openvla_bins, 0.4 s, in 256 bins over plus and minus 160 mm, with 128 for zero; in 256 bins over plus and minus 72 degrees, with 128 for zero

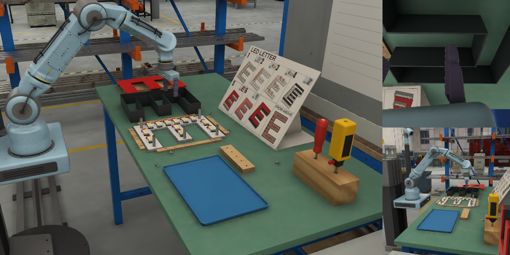R -107 -166 1605, 0 91 42, -55 -35 76, 72. Base. Camera 622, 1 -91 -42

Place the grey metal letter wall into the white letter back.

100 132 124 129 65 98 254 128 128 128
